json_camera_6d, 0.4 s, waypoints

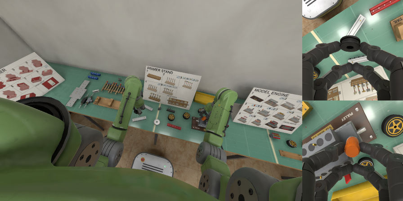R 389 112 780, 0 53 85, -72 -59 37, 16, tips 19 -16 146, 18 16 146, -18 6 143, -18 -6 143. L -88 56 739, -1 52 85, -70 -61 37, 26, tips 18 17 146, 18 -25 147, -18 -6 144, -18 7 144. Base. Camera 852, 0 -52 -85
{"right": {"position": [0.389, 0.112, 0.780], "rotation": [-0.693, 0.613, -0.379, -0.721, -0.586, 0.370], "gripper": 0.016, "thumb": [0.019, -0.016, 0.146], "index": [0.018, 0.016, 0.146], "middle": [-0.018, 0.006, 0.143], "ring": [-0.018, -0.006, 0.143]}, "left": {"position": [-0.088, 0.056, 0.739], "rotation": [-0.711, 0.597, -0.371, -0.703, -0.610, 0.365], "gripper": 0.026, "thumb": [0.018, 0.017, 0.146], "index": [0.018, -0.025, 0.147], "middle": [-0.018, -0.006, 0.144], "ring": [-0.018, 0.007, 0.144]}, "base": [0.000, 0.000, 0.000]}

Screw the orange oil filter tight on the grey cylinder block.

{"right": {"position": [0.395, 0.124, 0.773], "rotation": [-0.998, -0.048, 0.026, 0.055, -0.846, 0.530], "gripper": 0.001, "thumb": [0.019, -0.004, 0.141], "index": [0.019, -0.003, 0.138], "middle": [-0.018, -0.002, 0.139], "ring": [-0.018, 0.002, 0.139]}, "left": {"position": [-0.088, 0.056, 0.739], "rotation": [-0.712, 0.599, -0.367, -0.702, -0.609, 0.369], "gripper": 0.010, "thumb": [0.018, 0.008, 0.143], "index": [0.018, -0.011, 0.142], "middle": [-0.018, 0.000, 0.141], "ring": [-0.018, 0.001, 0.141]}, "base": [0.000, 0.000, 0.000]}
